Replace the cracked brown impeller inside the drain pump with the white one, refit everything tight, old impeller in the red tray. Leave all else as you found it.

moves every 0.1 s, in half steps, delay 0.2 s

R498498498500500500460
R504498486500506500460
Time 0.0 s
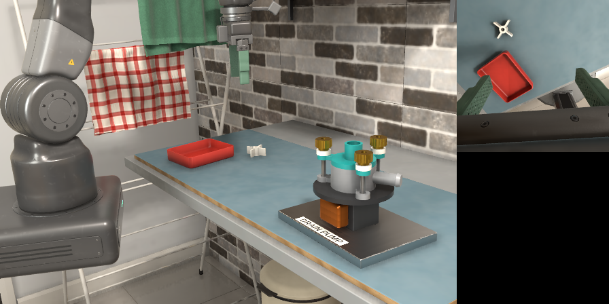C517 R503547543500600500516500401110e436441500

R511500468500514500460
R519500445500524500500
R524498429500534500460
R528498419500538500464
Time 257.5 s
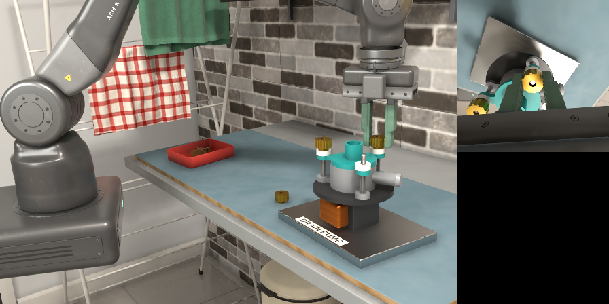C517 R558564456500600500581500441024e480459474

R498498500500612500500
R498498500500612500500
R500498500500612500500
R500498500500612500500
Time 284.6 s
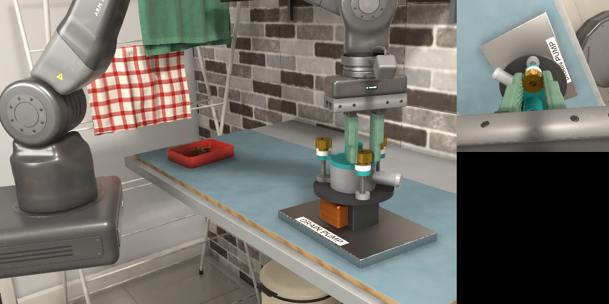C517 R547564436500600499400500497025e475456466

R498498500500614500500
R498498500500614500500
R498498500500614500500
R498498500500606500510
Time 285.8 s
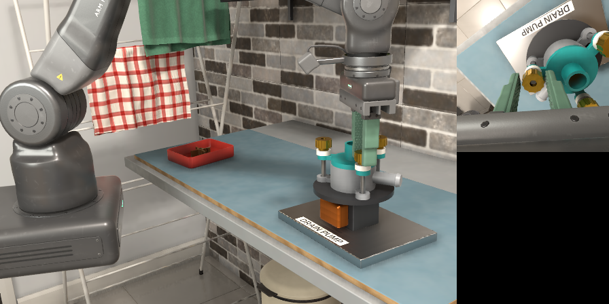C517 R548564436499600500483500599033e475456466

R498498500500392500500
R498498502500390500500
R498498502500390500500
R498498502502392500500
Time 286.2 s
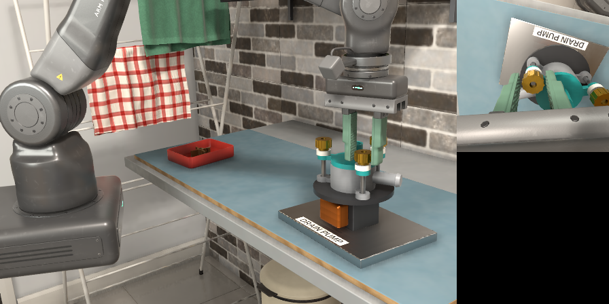C517 R547564436499600500418500558033e475456466

R498498500502392500500
R498498500500390500500
R498500500500390500500
R498498502500392500500
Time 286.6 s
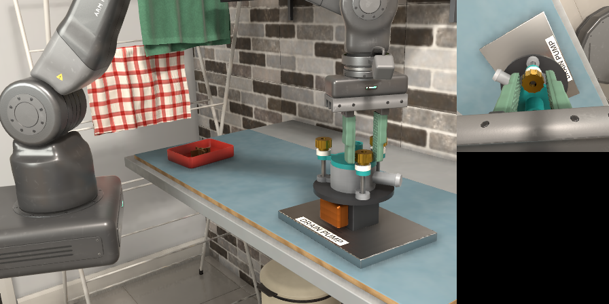C517 R547564436500600500402500481033e475456466

R498498502500392500500
R498498502500390500500
R498498500500390500500
R498498500500392500500
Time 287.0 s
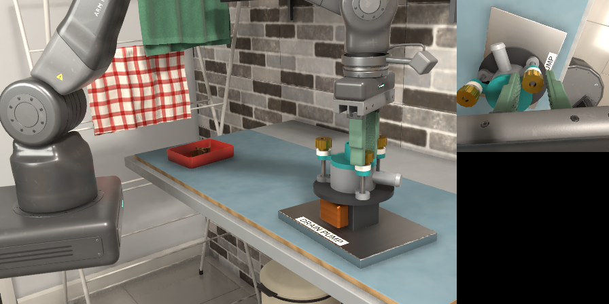C517 R547564436500600500445500416033e475456466

R498498500500392498500
R498498502500392500500
R498498502500390500500
R498500502500390500500
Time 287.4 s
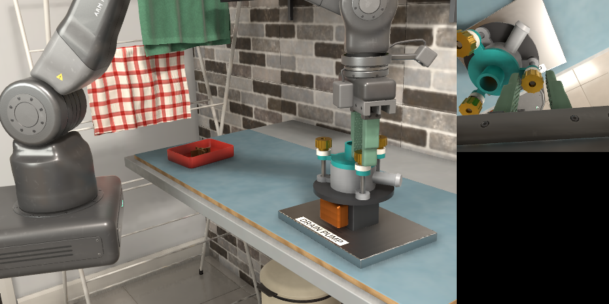C517 R547564436500600500522500402033e475456466

R498500500500392500500
R498498500500392500500
R498498500500390500500
R498498502500390500500
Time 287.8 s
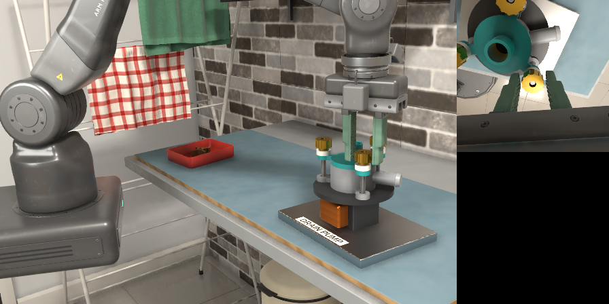C517 R547564436500600500585500448033e475456465

R498498502500392498500
R498498502500400498500
R498498500500436500500
R498498500500476500500
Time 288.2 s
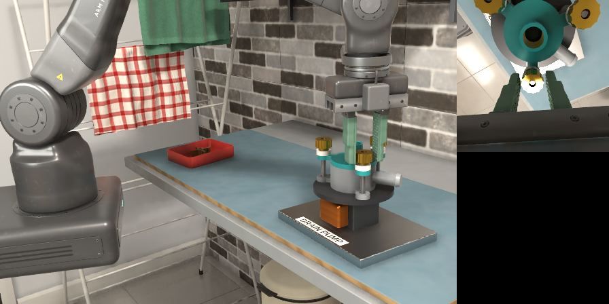C517 R548564436500600500597500525033e475456465

R498498500500496500500
R496498502500500500467
hold
hold
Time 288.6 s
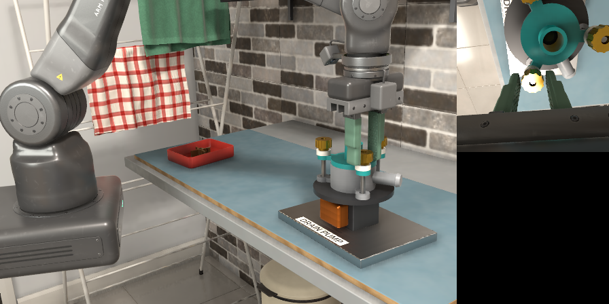C517 R547564436500600500586500552033e475456465

R498498500
hold
hold
R498498500500546500500
R498498500500592500500
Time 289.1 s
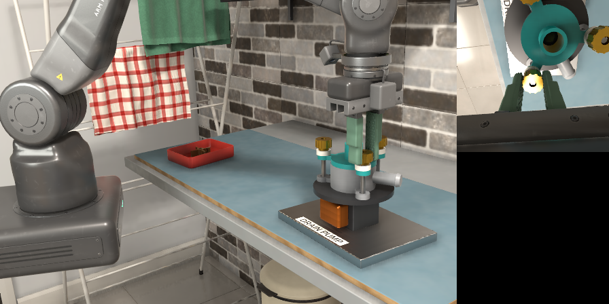C517 R547564436500600500586500552024e475456465

R498498500500610500500
R498498500500610500500
R498498500500610500500
R498498500500612500500
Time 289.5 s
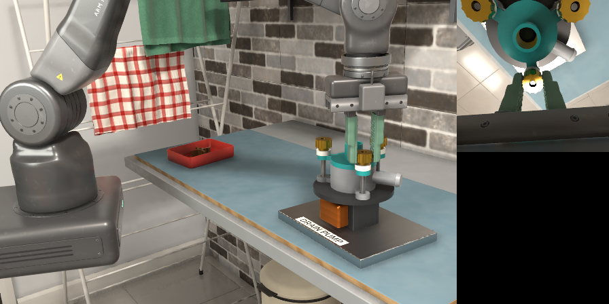C517 R547564436500600500600500492024e475456465

R498498500500612500500
R498498500500612500500
R498498500500612500500
R498498500500612500500
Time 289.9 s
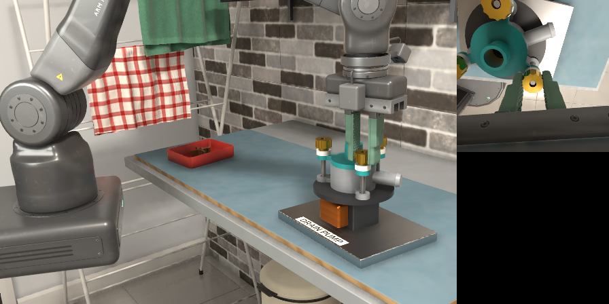C517 R547564436500600500562500421024e475456466

R498498500500610500500
R498498500500610500500
R498498500500612500500
R498498500500612500500
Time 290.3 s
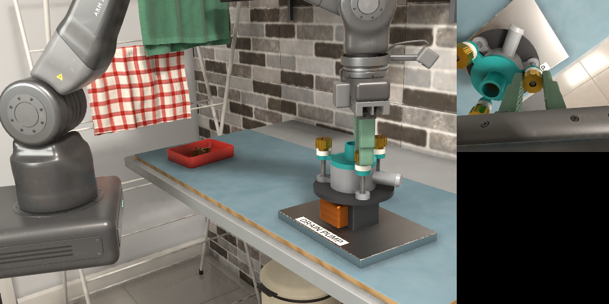C517 R547564436500600500485500401024e475456466

R498498500500612500500
R498498500500612500500
R498498500500612500500
R498498500500606500500
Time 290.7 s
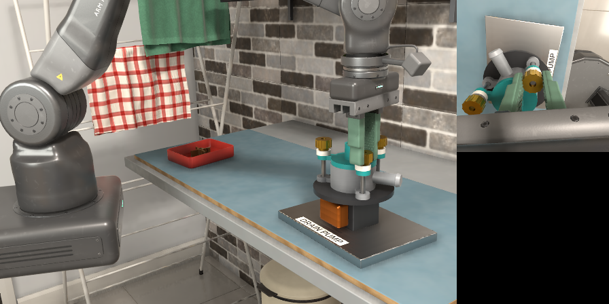C517 R547564436500600500418500443024e475456466

R498498500500570500500
R498498502500528500500
hold
R498498502500502500500
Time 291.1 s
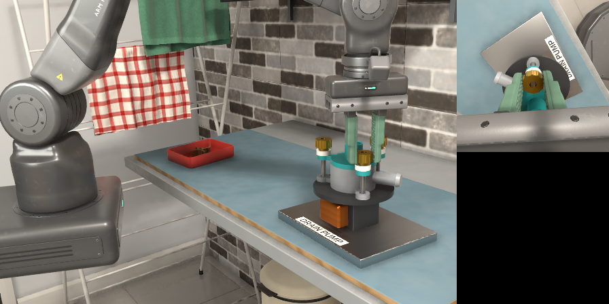C517 R547564436500600500400500499025e475456466

hold
R498498502500506500500
R498498502500528500500
R498498502500548500500
R498500500500538500500
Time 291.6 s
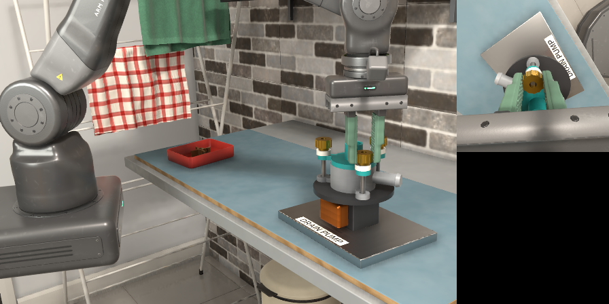C517 R547564436500600500400500501025e475456466

R498500500500516500500
hold
hold
R498500500500504500514
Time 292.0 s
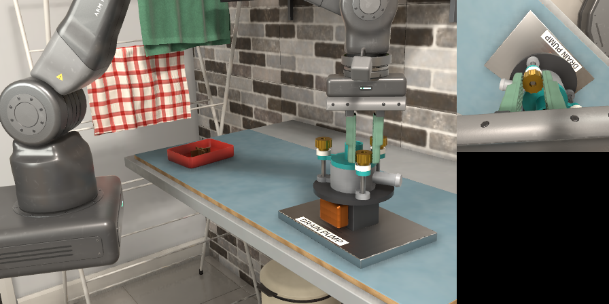C517 R547564436500600500403500523024e475456466

hold
hold
hold
R498496502
hold
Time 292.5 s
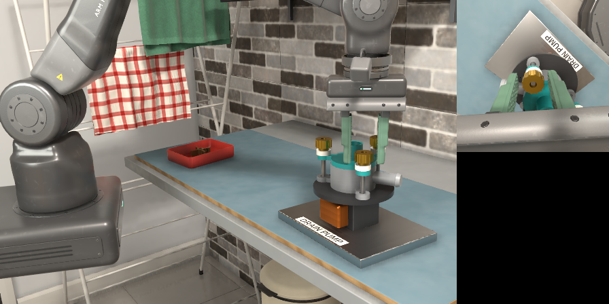C517 R547564436499600500403499524038e475456465

hold
hold
R498480500500492500500
R496464504500484500500
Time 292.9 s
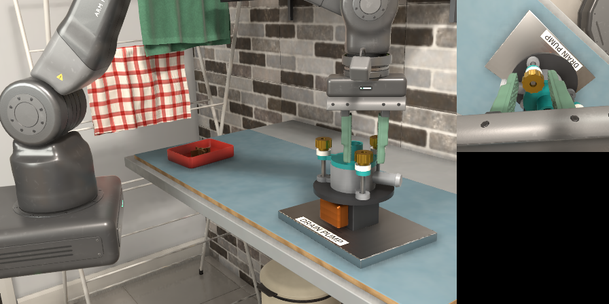C517 R547564436499600500403499525038e475456466

R485460524500476498500
R473468549500470500500
R460480573500468500500
R454492583500466500500
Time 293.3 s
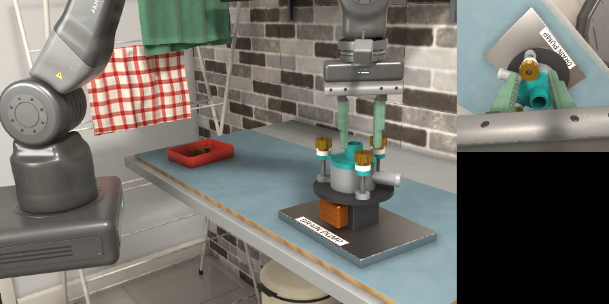C517 R546558439500600500401500512038e472453467

R458498575500470500500
R468502557500478500500
R481506533500486500500
R492508512
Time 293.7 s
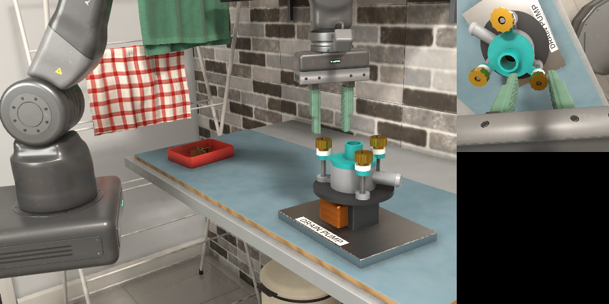C517 R537556455500600500401500489038e463448474

R498508502
hold
hold
hold
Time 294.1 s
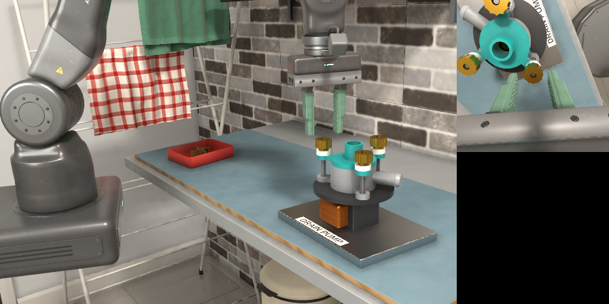C517 R536558458500600499401500485038e461447476

R496510500
R496522500
R498526500
R498524500
R498514500
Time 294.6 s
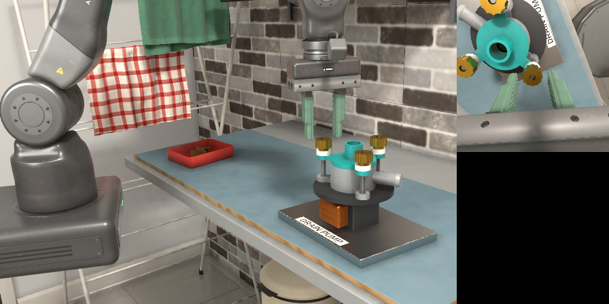C517 R536561458500600500401500485038e463448476

R498504500
hold
R496498500500500500462
hold
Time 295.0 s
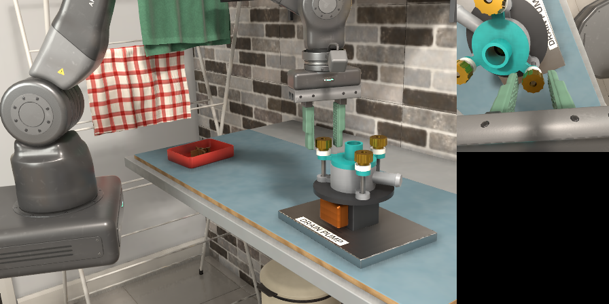C517 R536564458500600500401500485038e465449476

hold
hold
hold
hold
hold
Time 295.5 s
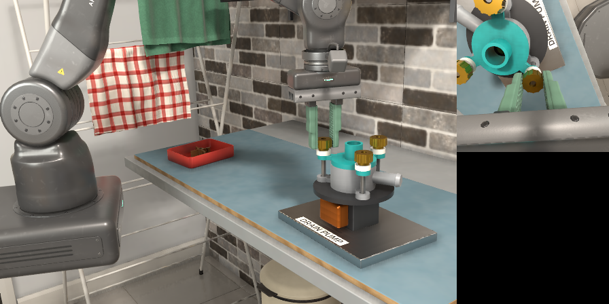C517 R536564458500600500401500485025e465449476

hold
R498500500500532500500
R498500500500566500500
R498500500500582500500
R498500500500582500500
R498500500500582500500
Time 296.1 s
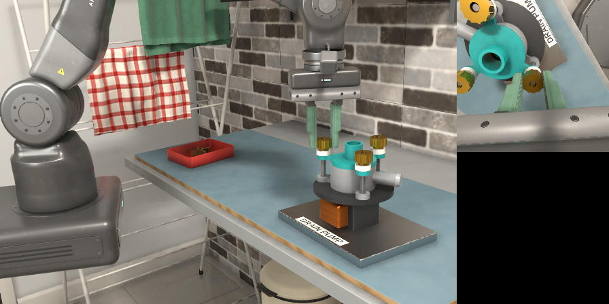C517 R536564458500600500400500508025e465449476

R498500500500578500500
R498500502500552500500
hold
R498498500500506500500
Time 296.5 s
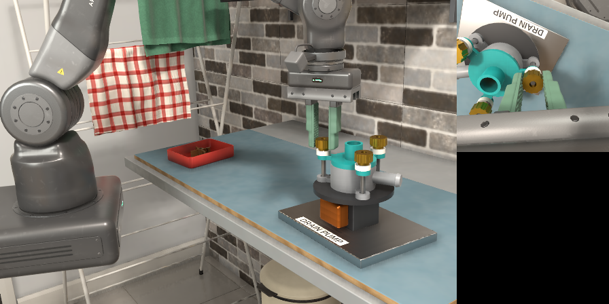C517 R536564458499600500420500560025e465449475

hold
R498498500500508500500
R498498500500530500500
R498498500500550500513
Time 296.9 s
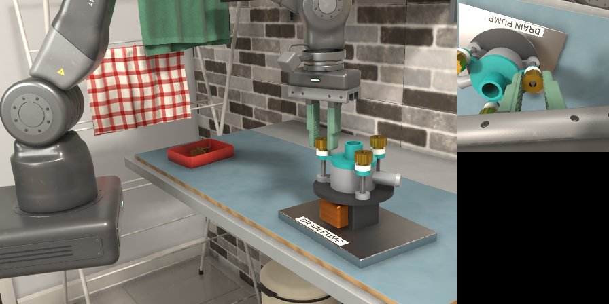C517 R536564458499600500426500567025e465449475

R498498500500540498500
hold
hold
hold
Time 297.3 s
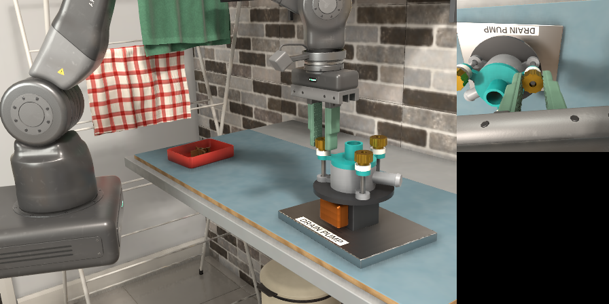C517 R536564458500600500445500583025e465449475

hold
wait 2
R498484500500490500500
R498468500500478500500
R494456500500470500500
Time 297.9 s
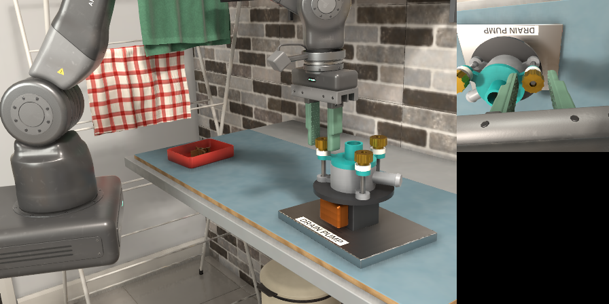C517 R536564458500600500445500584038e465449475

R490454500500468500500
R484458498500466500500
R478464497500466500540
R466470495500466500540
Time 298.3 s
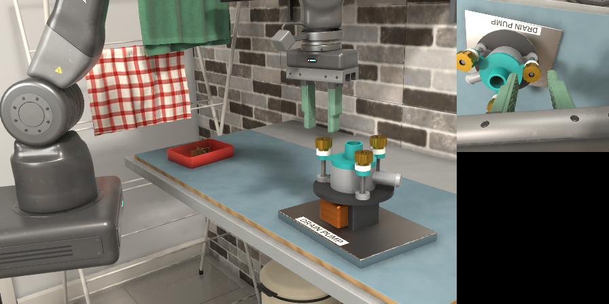C517 R535555458500600500428500570038e460446476

R458474493500466500540
R454476493500466500540
R456478493500466500540
R458480493500468500540
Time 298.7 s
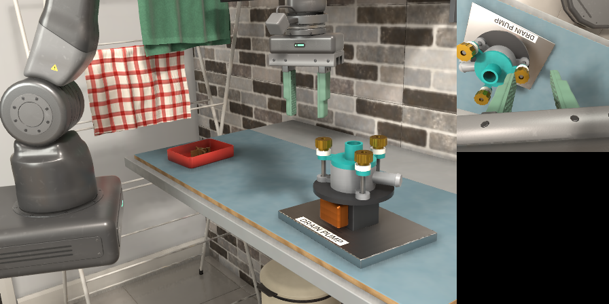C517 R528549456500600500413500549055e452443475

R464484495500474502532
R480490499500486502500
R492496500
R498500500
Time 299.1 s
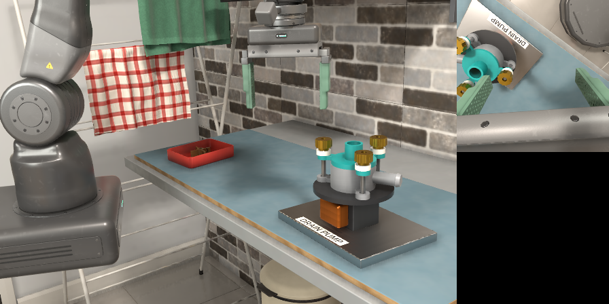C517 R520545455500600500405500530110e443440475

hold
hold
hold
hold
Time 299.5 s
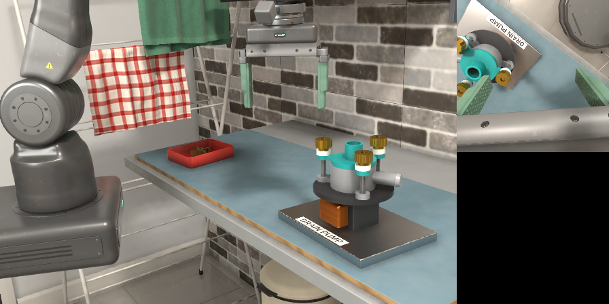C517 R519545455499600500404499529110e442440475

hold
hold
hold
hold
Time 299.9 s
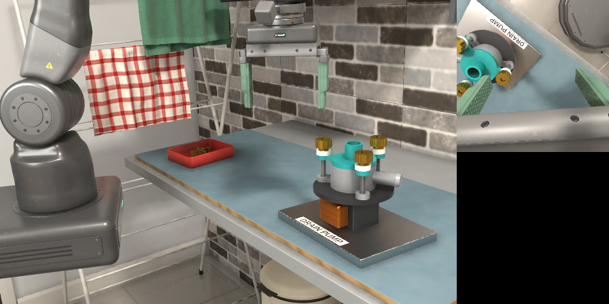C517 R520545455499600500404499529110e442440475

done
